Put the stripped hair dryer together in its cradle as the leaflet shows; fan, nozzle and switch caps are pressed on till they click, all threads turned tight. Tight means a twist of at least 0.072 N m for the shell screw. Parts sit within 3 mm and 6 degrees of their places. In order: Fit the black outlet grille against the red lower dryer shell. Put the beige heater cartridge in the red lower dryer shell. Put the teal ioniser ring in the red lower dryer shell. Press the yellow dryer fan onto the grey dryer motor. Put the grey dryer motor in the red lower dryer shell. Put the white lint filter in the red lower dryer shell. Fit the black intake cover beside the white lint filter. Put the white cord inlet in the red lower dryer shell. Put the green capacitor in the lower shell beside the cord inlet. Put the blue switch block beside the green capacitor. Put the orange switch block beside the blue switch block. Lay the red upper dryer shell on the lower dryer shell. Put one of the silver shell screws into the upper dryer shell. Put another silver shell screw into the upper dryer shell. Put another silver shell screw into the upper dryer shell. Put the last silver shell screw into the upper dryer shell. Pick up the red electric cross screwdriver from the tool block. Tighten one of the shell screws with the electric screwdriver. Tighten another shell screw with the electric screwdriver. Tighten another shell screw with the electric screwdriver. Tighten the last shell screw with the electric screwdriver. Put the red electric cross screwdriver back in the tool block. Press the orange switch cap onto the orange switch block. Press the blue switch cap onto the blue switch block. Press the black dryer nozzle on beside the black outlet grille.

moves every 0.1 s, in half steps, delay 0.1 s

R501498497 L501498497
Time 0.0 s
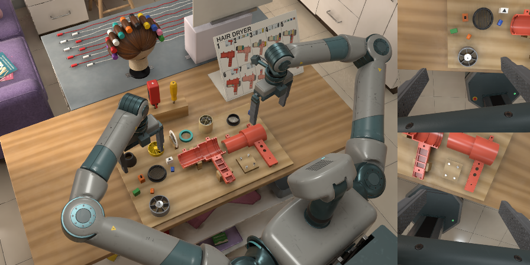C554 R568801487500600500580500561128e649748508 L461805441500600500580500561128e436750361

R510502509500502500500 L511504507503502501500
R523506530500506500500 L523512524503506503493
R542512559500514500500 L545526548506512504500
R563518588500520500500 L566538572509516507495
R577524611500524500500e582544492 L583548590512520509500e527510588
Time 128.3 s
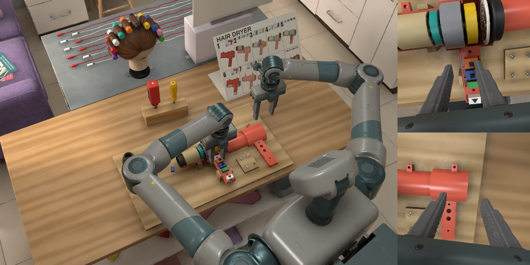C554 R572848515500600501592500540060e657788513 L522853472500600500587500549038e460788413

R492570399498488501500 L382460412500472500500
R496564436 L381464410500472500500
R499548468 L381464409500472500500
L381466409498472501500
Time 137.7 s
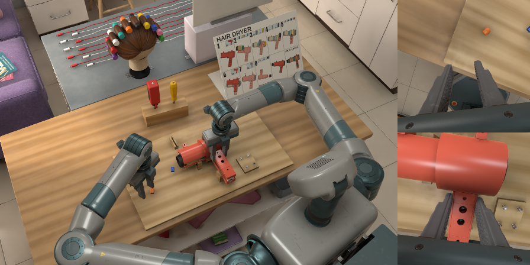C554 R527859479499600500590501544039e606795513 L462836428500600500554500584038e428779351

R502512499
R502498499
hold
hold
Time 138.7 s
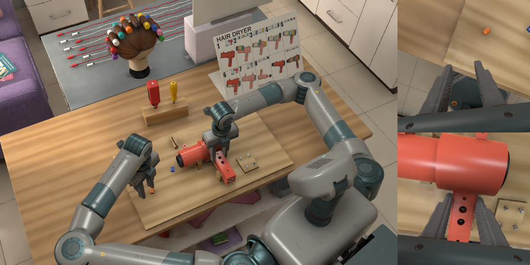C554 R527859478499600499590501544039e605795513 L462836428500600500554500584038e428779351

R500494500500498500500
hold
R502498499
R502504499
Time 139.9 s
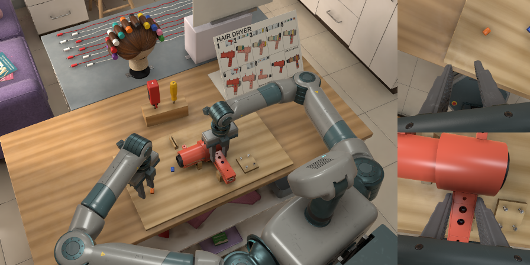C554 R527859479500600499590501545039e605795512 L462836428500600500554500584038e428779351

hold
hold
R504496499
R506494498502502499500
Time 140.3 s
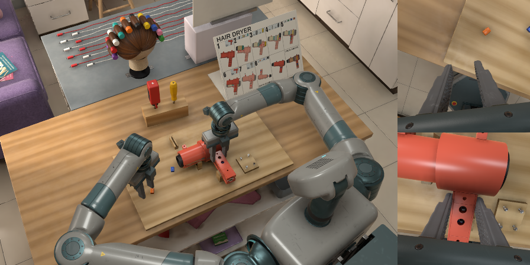C554 R527859478500600499590501545039e605795512 L462836428500600500554500584038e428779351

hold
hold
R502500499
R502506499
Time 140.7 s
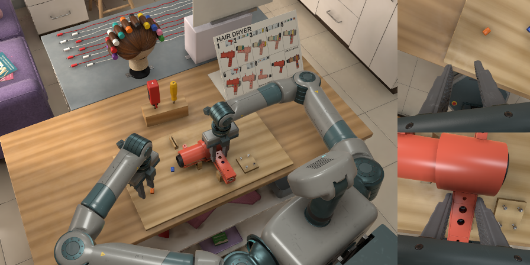C554 R527859478500600500590500544039e605795512 L462836428500600500554500584038e428779351

R502510499
R502514499
R502516499501500502500
R502498499
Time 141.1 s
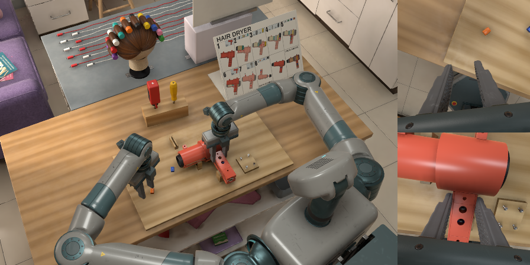C554 R527860478500600499590500544039e605796512 L462836428500600500554500584038e428779351

hold
R502494499503500501500
hold
hold
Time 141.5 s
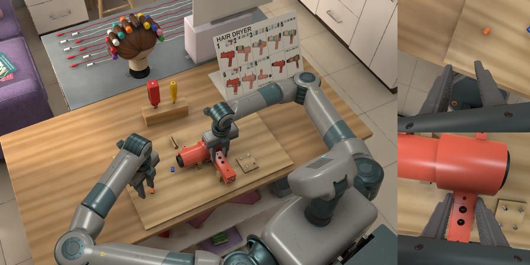C554 R527860478500600500590500544039e605796512 L462836428500600500554500584038e428779351

hold
R502496499
R502494499
R500492500499500503500
hold
R502496499
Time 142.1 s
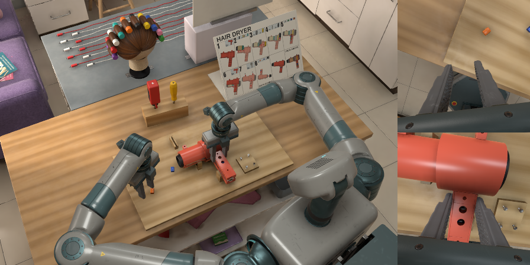C554 R527859478499600500590501544039e605795512 L462836428500600500554500584038e428779351

R502502499
R502508499
R502512499
R502512499
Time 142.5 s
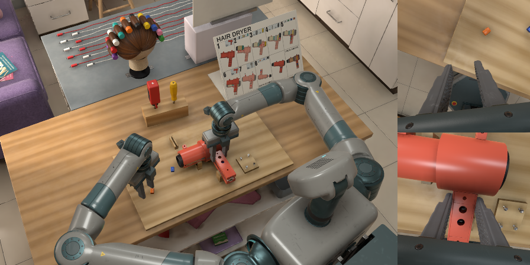C554 R527860479499600499590501544039e606796512 L462836428500600500554500584038e428779351

R502498499
hold
hold
hold
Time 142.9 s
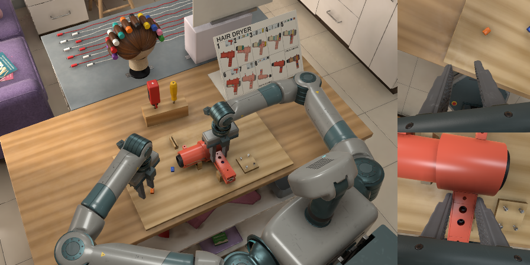C554 R527860479499600499590501544039e606796512 L462836428500600500554500584038e428779351

hold
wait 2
R504496499
R505494496502498499500
hold
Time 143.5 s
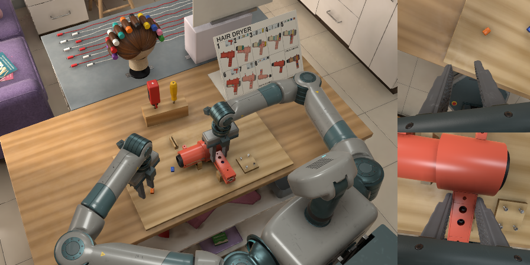C554 R527860478499600499590501544039e606796513 L462836428500600500554500584038e428779351

hold
R501500497
R502506499
R502510499
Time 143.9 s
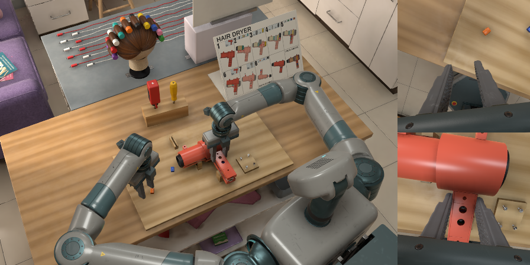C554 R527859478499600500589500545039e605796512 L462836428500600500554500584038e428779351

R502512499
R502498499
hold
hold
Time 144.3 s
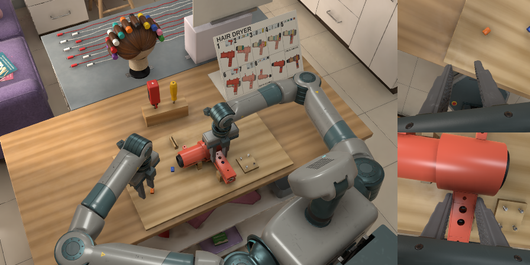C554 R527859478499600501589500545039e605796512 L462836428500600500554500584038e428779351

hold
hold
hold
hold
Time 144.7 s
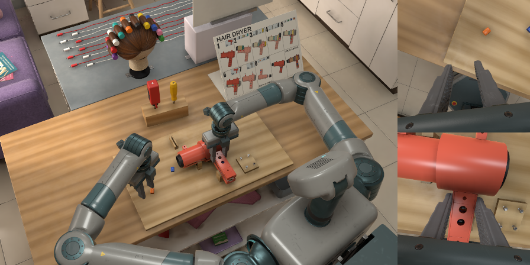C554 R527859478500600500589500545039e605796512 L462836428500600500554500584038e428779351

hold
R504500499
R504502499
hold
hold
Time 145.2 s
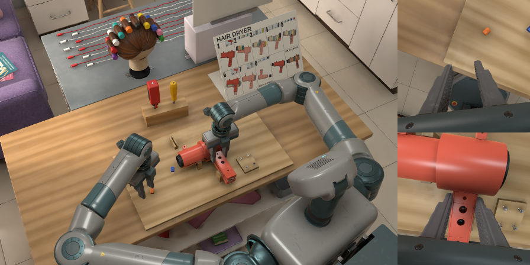C554 R527859478499600500589501545039e605796512 L462836428500600500554500584038e428779351

R502504499
hold
R504502499
R504502499
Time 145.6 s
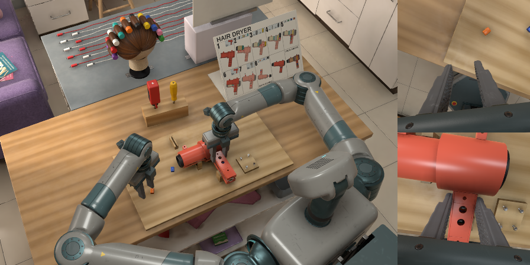C554 R527859478499600500589500545039e605796512 L462836428500600500554500584038e428779351

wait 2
R506504498
R503504497
R502502495
R501502497
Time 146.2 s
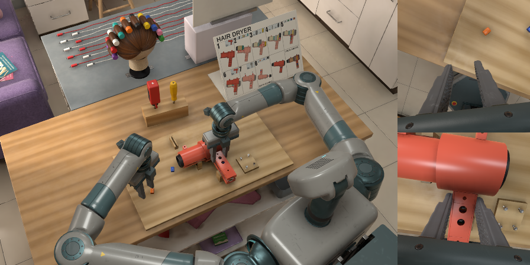C554 R527859478499600501590501545039e605796512 L462836428500600500554500584038e428779351

R499502498
R500504500497500499500
hold
R501502502
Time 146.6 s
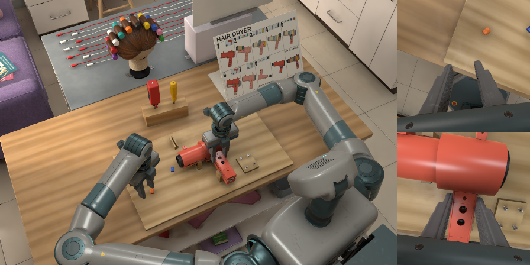C554 R527859478500600500590500545039e605796512 L462836428500600500554500584038e428779351

R503502501
R504502501
R506502498
R508502499
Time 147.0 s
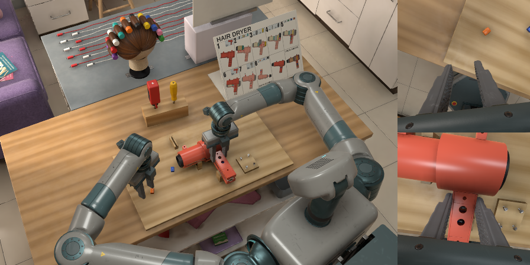C554 R527859478500600499589500545039e605796512 L462836428500600500554500584038e428779351

R508504499
R508504497
R508502497
R507502495
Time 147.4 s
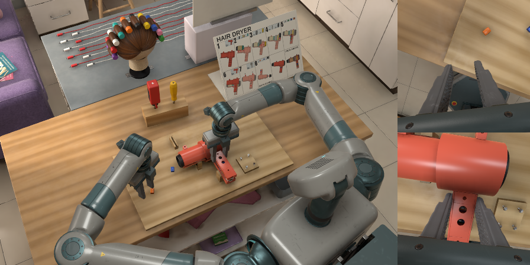C554 R528859478499600500590501545039e606796513 L462836428500600500554500584038e428779351

R505504496
R502504495
R502504493
R502502493
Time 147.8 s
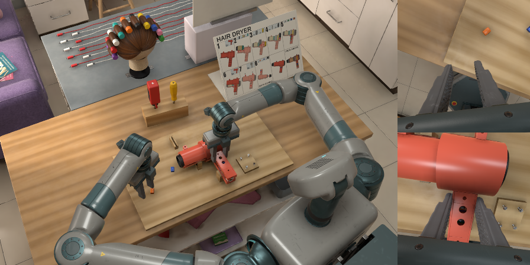C554 R528859478499600500590500544039e606796513 L462836428500600500554500584038e428779351

R500502494
R498502494
R496504495
hold
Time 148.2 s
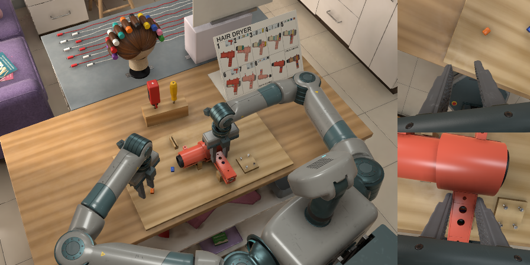C554 R527859478500600500590500544039e605796512 L462836428500600500554500584038e428779351

R497502499
R498502501
R499502503
R501502504
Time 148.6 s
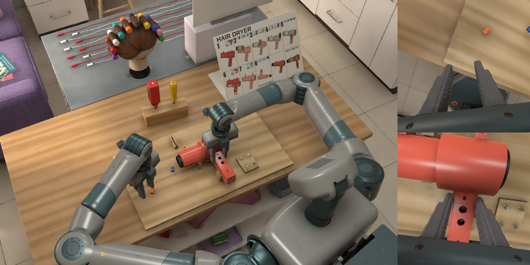C554 R527859478500600500590500544039e604796512 L462836428500600500554500584038e428779351

R501502504
hold
R504504505
R506504504
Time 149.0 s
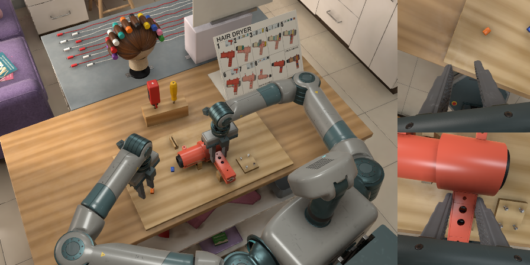C554 R527859478500600499590500544039e605796512 L462836428500600500554500584038e428779351

R508502504
R508502506
R510502503
R508504499
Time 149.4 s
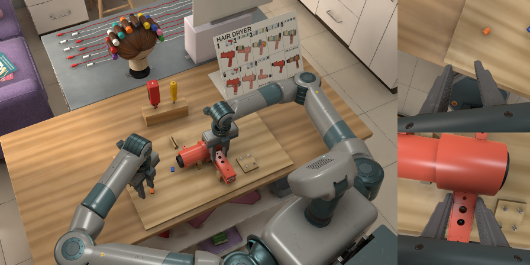C554 R527859479500600499589501545039e606796513 L462836428500600500554500584038e428779351

R507502495
R508502493
R508504493
R506504494
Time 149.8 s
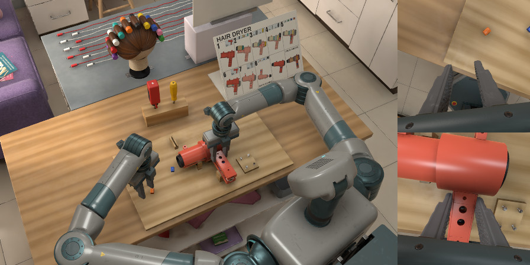C554 R528859478499600500589501545039e606796513 L462836428500600500554500584038e428779351

R502504493
hold
R501502496
R499502496
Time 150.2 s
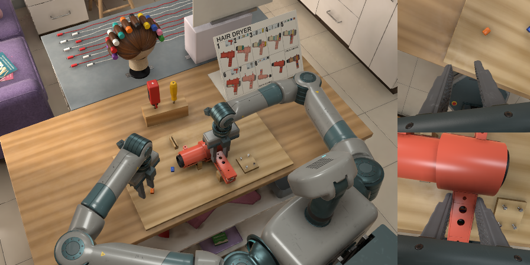C554 R528859478500600500590500544039e605796512 L462836428500600500554500584038e428779351

R499504496
R497502497
hold
R502504499
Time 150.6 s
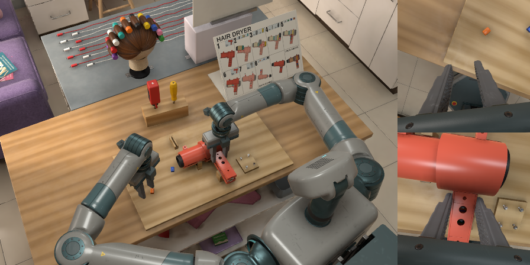C554 R527859478500600500590500544039e605796512 L462836428500600500554500584038e428779351

R502502499500502500500
R502502499501504502500
R503502501500502500500
R503504501500496500500
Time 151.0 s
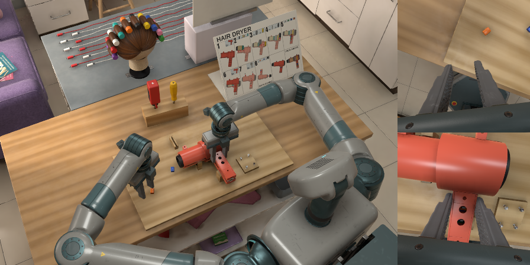C554 R527859478500600500590500543039e605796512 L462836428500600500554500584038e428779351

R503504501500494500500
R504502501500496500500
R504502499500502500500
R506502498500506500500
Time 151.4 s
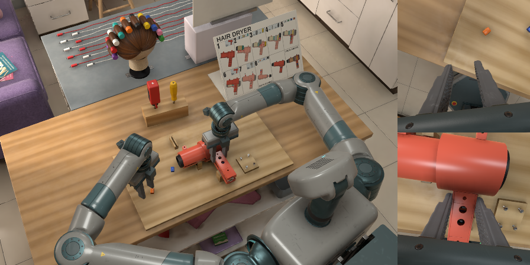C554 R527859478500600500589500545039e605796512 L462836428500600500554500584038e428779351

R504504501500504500500
R504504499500498500500
R504502499500494500500
R504502499
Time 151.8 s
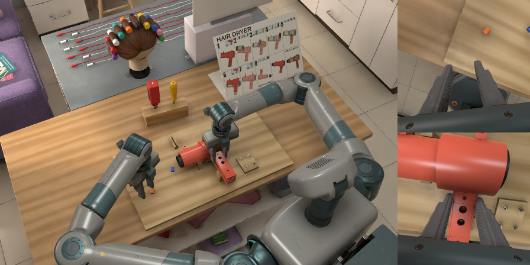C554 R527859478500600500590500544039e605796512 L462836428500600500554500584038e428779351

R503504501500500500500
R502504499500506500500
hold
R501502497500500500500
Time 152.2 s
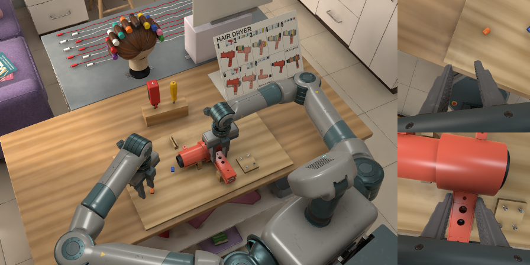C554 R527859478500600500590500543039e605796512 L462836428500600500554500584038e428779351

R502502499500494500500
hold
R501504502500498500500
R503504501500506500500
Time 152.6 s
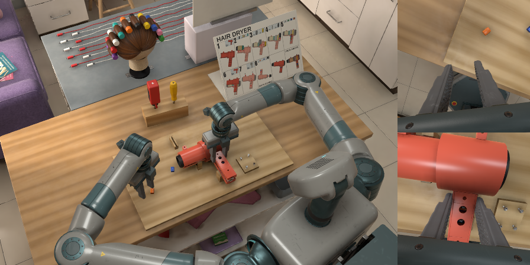C554 R527859478500600500589500545039e605796512 L462836428500600500554500584038e428779351

R503502501
R504502501500502500500
R504502501500496500500
R506504498500494500500
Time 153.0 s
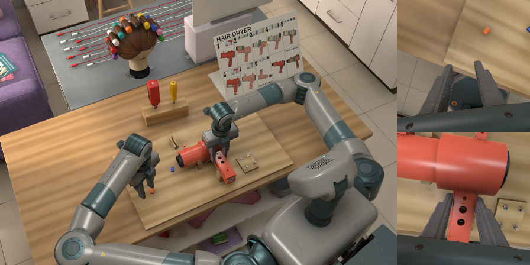C554 R527859478500600500590500544039e605796512 L462836428500600500554500584038e428779351

R506504498500498500500
R506502498500504500500
R506502498500506500500
R503504497500504500500
